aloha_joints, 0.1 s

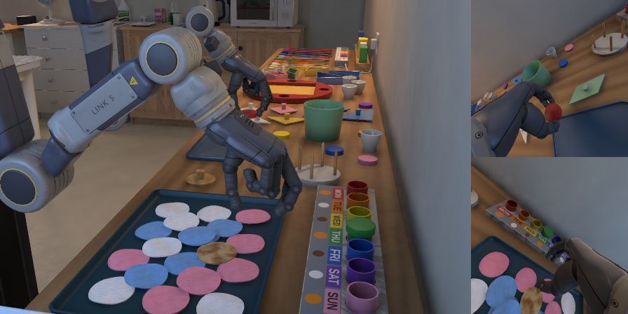R joints -7 22 7 104 -2 -88 -2, 521 -190 83, 0 0 -100, 100 0 0, 48, tips 15 16 125, 23 78 125, 6 78 125, -10 41 66, -21 39 60. L joints 64 10 -44 121 9 -91 -1, 415 317 80, -1 0 -100, -97 -24 1, 35, tips 15 -21 124, 24 -71 126, 6 -71 125, -10 -41 58, -21 -40 53. Torso joints 546. Base. Camera 621 -814 384, -19 92 -35, 98 21 -1
[1.119, 0.170, -0.768, 2.118, 0.164, -1.593, -0.021, 0.36, 0.015, -0.021, 0.124, 0.024, -0.071, 0.126, 0.006, -0.071, 0.125, -0.010, -0.041, 0.058, -0.021, -0.040, 0.053, -0.119, 0.384, 0.128, 1.807, -0.038, -1.542, -0.027, 0.50, 0.015, 0.016, 0.125, 0.023, 0.078, 0.125, 0.006, 0.078, 0.125, -0.010, 0.041, 0.066, -0.021, 0.039, 0.060, 0.546, 0.000, 0.000, 0.000]

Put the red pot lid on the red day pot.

[0.994, 0.290, -0.874, 2.067, 0.130, -1.602, 0.194, 0.21, 0.016, -0.034, 0.122, 0.023, -0.062, 0.124, 0.006, -0.066, 0.123, -0.010, -0.042, 0.056, -0.021, -0.040, 0.052, -0.119, 0.386, 0.129, 1.807, -0.038, -1.544, -0.028, 0.50, 0.015, 0.016, 0.125, 0.023, 0.078, 0.125, 0.006, 0.078, 0.125, -0.010, 0.041, 0.066, -0.021, 0.039, 0.060, 0.545, 0.000, 0.000, 0.000]
